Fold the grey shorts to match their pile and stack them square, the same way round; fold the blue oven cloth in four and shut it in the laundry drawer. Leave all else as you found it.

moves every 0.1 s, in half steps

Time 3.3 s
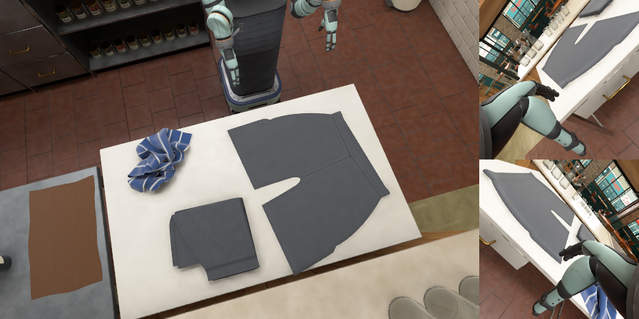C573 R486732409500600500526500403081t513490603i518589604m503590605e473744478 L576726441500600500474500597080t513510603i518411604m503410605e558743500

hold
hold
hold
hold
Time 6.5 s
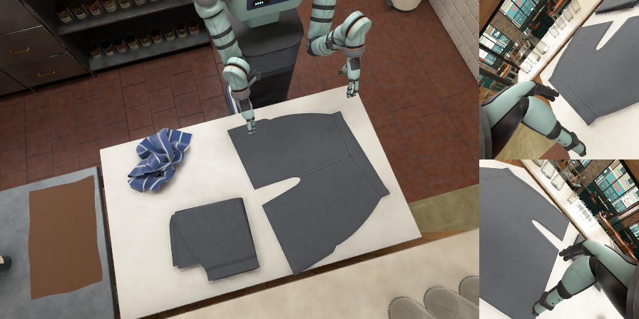C573 R501732358500600500526500404081t513490603i518589604m503590605e487744426 L590725390500600500473500596080t513510603i518411604m503410605e573743449

E461557
E460558
E472540
hold
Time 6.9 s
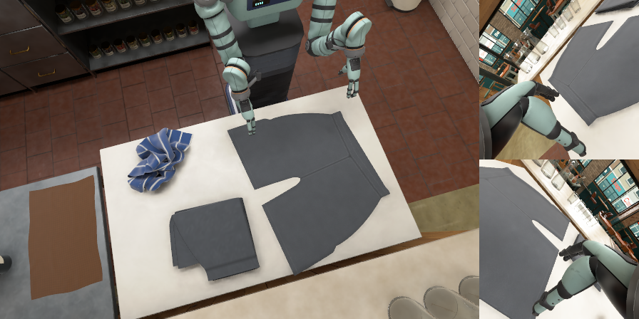C573 R501733358500600500526500404081t513490603i518589604m503590605e487744426 L590725390500600500473500596080t513510603i518411604m503410605e573743449

hold
hold
hold
hold
hold
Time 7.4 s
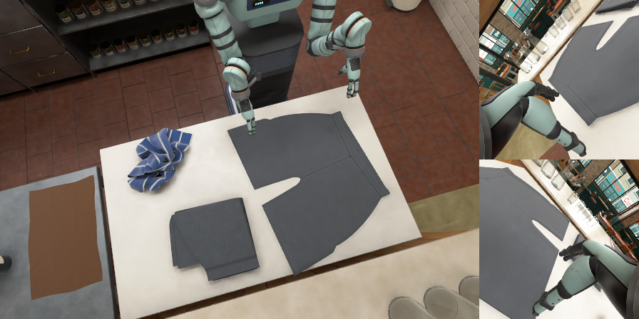C573 R501733358500600500526500404081t513490603i518589604m503590605e487744426 L590725390500600500473500596080t513510603i518411604m503410605e573743449

R502504499 L499508481e552504506
R503514497e470510496 L498520462e601504511
R506520493e452514495 L499532452e621496513
R507526491e443514495 L498540448e615484511
